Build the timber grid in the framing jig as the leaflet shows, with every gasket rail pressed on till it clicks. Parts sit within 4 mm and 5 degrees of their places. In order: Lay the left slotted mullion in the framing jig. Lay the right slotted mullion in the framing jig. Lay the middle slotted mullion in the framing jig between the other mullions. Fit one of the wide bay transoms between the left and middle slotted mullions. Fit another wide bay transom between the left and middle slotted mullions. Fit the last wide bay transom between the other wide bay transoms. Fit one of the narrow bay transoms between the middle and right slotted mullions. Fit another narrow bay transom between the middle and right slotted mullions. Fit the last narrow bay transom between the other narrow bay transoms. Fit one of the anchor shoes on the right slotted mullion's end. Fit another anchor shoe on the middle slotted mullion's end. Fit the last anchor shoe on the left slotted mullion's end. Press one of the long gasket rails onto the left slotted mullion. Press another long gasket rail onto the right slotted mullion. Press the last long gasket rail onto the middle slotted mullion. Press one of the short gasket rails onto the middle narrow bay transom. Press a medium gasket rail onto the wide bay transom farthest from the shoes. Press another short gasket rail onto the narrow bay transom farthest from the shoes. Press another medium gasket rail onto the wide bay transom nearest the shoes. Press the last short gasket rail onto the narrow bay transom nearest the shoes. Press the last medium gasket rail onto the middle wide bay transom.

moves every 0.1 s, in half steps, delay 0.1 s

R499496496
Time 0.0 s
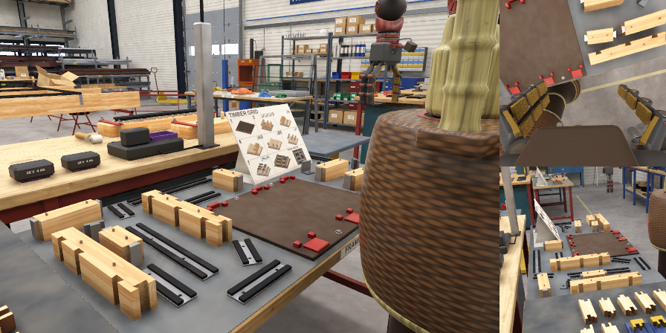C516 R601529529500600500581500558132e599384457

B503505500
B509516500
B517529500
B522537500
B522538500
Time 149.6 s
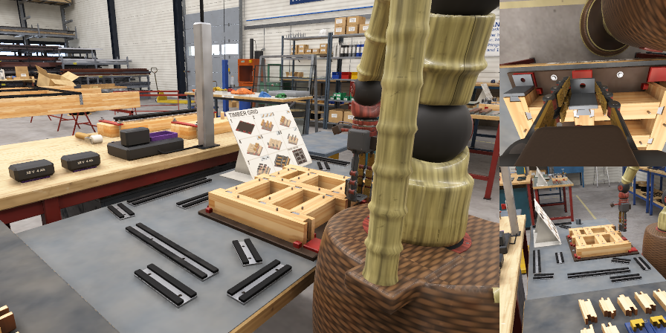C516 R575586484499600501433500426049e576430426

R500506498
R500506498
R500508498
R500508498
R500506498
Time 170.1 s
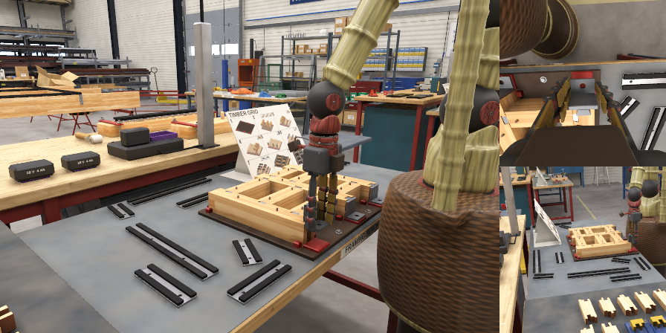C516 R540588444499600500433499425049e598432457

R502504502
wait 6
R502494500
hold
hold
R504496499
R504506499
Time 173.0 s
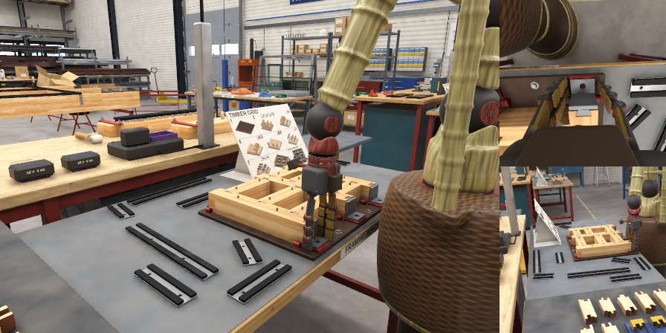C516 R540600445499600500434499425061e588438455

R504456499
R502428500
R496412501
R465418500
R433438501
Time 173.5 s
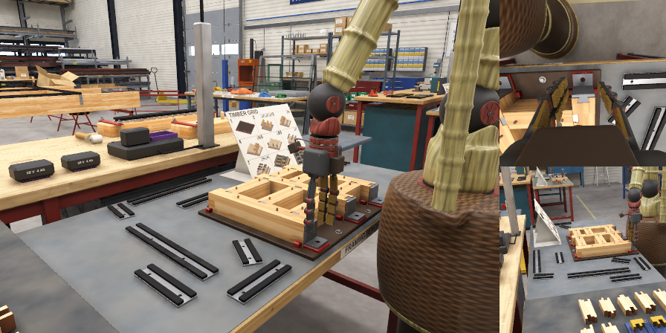C516 R540587445498600500434499425061e599431457

R407464501
R395480501
R395490501500502500500
R397494501
R397494501500502502500
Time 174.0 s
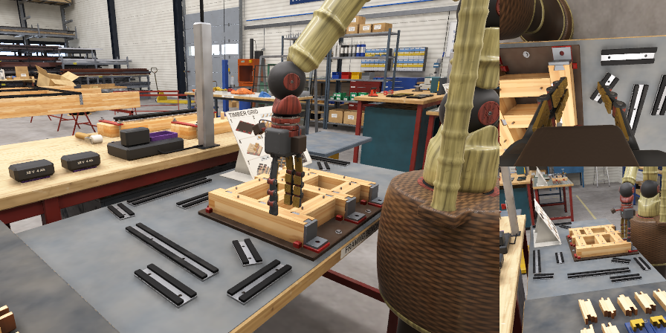C516 R516578445500600500433500426061e588433457

R395496501500502502500
R395496501500502502500
R395498501500502502500
R395496501
R397498503500502502500
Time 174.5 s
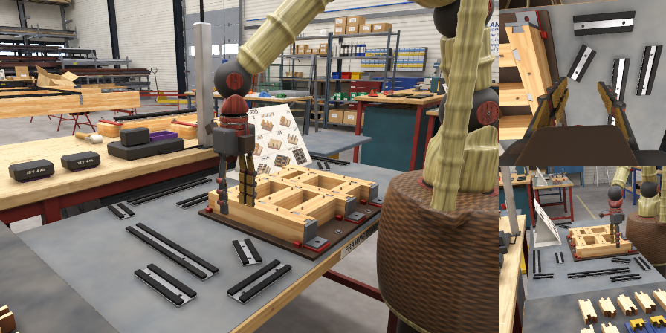C516 R488578445500600500432500427061e569443456

R397500501
R397506501501502504500
R399518501501502504500
R407530501
R427548502
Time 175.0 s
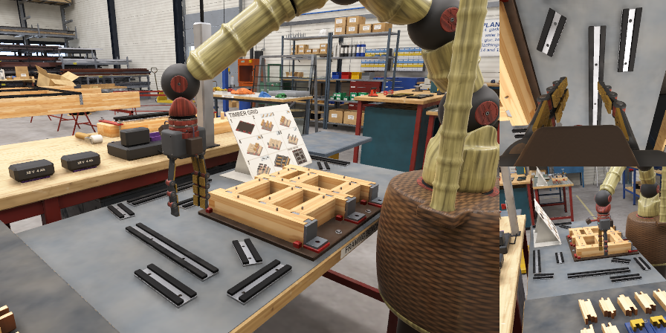C516 R460580446500600500431501428061e550457456

R452558502
R478552500
R494534499
R504514499
hold
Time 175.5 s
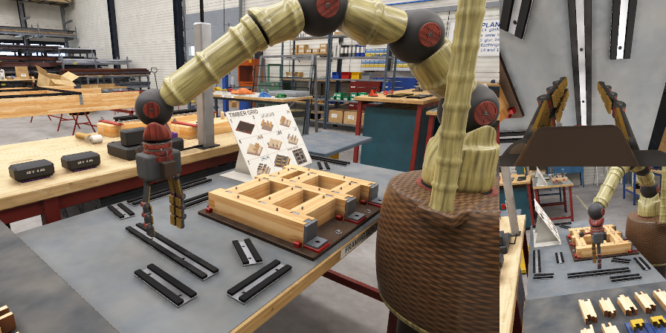C516 R447593446500600500431500428061e540471455

R504498499
hold
R502498500500502500500
hold
R504502499
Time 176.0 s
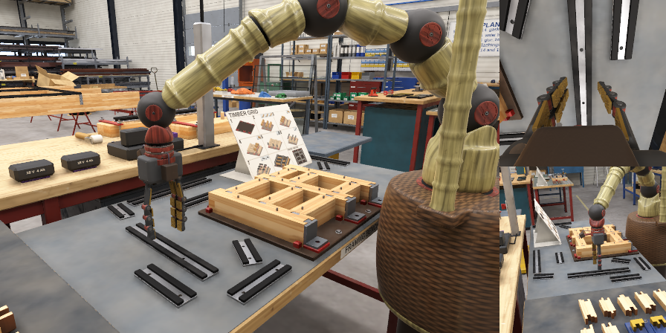C516 R448594446499600500430500428061e540472455

R506516499
R506530499
R504538499498500500500
R502534500
R502524502
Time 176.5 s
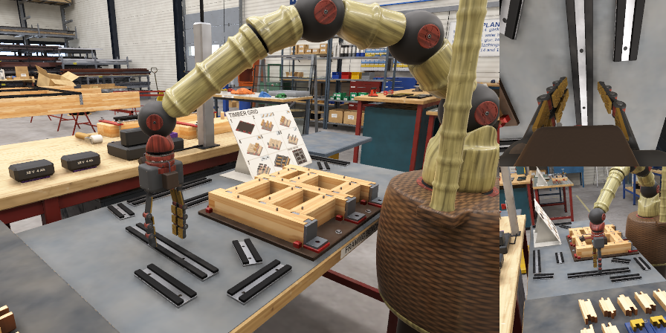C516 R448600446500600500430500429061e538475455

R502512500
R502502500
hold
R502496500500500500472
hold
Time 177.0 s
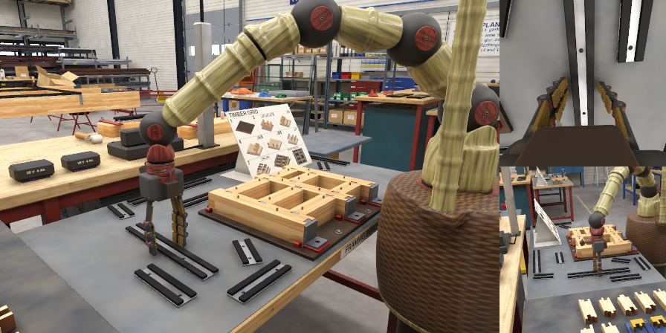C516 R448604446500600500430499429061e537477455

hold
hold
R504494499
hold
hold
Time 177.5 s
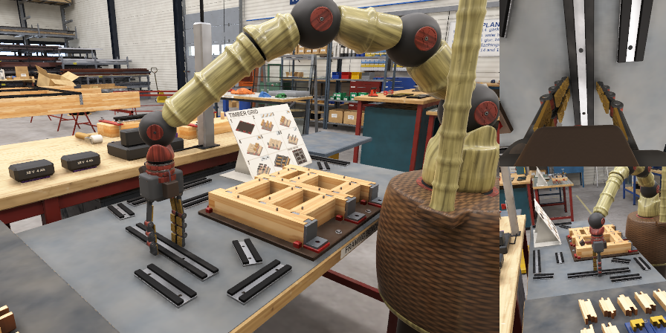C516 R448604446500600500430499429052e537477455

hold
hold
hold
hold
hold
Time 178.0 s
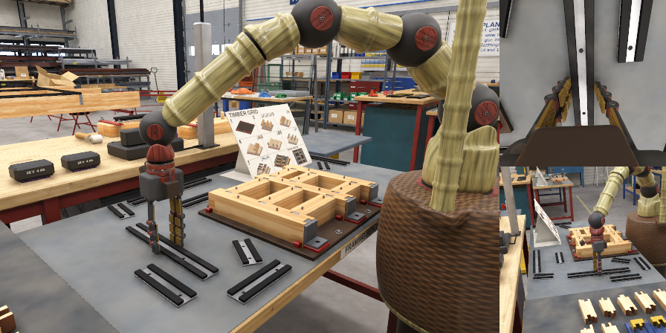C516 R448604446500600499430499429045e537477455

R502476500
R504452501
R509420503500500502500
R520402509
R536394518500498500500
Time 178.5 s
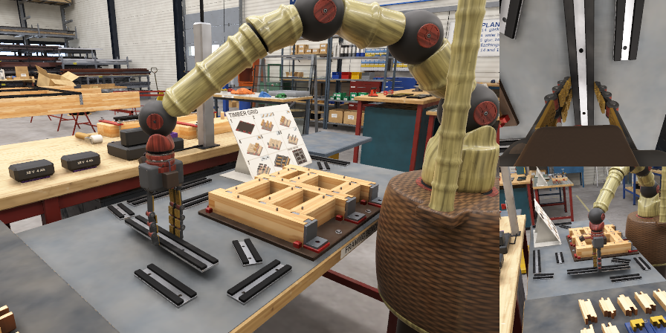C516 R448596446499600500430499429045e540472456

R551402528
R571422537500498498500
R584442545502498498500
R596464551502496498500
R598480553
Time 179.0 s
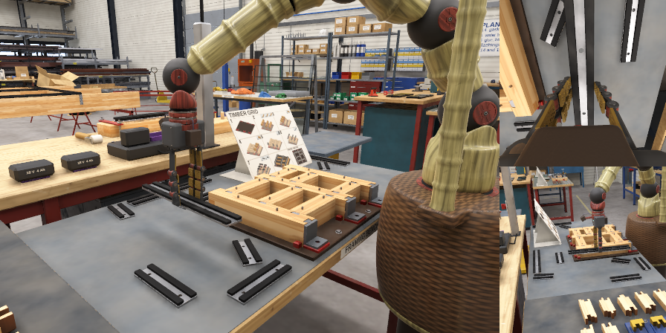C516 R463575454498600500431499427045e555452460

R602490552500498498500
R600494552500498498500
R602500554502498498500
R600506552502498498500
R591516548502498498500
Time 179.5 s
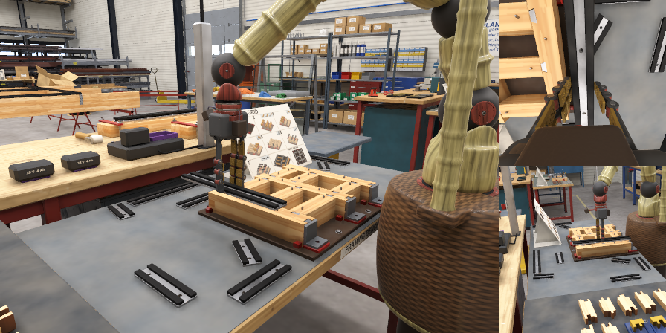C516 R488573468498600500433499426045e573440466

R576526540
R547530525
R520530509
R504516501
hold
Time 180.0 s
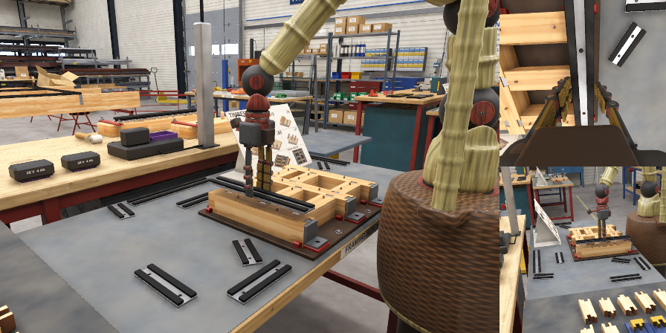C516 R504580477499600500434500425045e579438470

hold
hold
hold
hold
R502498500
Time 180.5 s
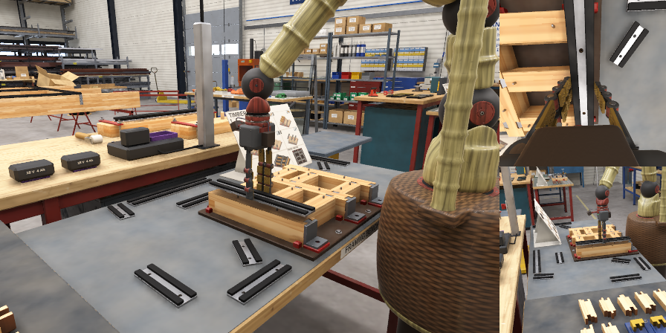C516 R504581477499600500434500425045e579438470

R504502499
R504506499498500500500
R504506499
R502504500
R502504500
